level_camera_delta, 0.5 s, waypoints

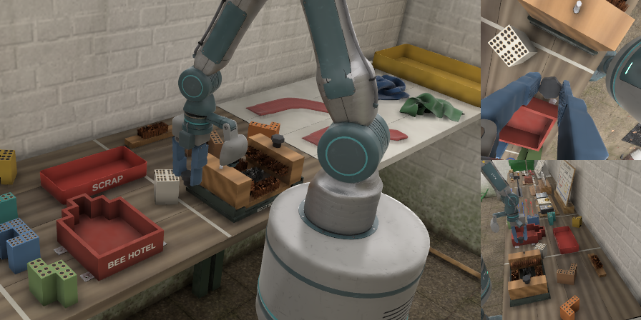R -35 713 1185, 2 100 0, 79 -1 -61, 35. Base. Camera 843, 5 48 88, 99 -11 0

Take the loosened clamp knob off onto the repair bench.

R493598492500513501489 B500500500
